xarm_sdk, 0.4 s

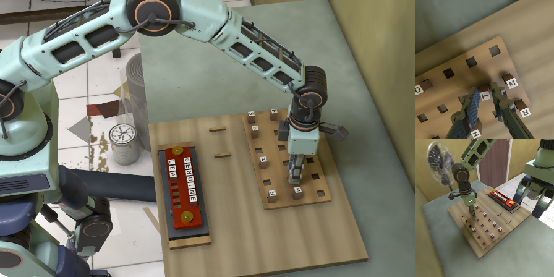R 635 -80 64, 0 0 -100, -19 -98 0, 24. Base. Camera 324 -823 1162, 9 62 -78, 99 -15 0
arm.set_servo_cartesian([635.4, -80.2, 64.5, 179.8, -0.2, -10.7])
arm.set_gripper_position(146)
base.move(0.0, 0.0, 0.0)

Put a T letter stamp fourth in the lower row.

arm.set_servo_cartesian([635.4, -80.2, 64.5, 179.8, -0.2, -10.5])
arm.set_gripper_position(0)
base.move(-0.1, 0.0, 0.0)
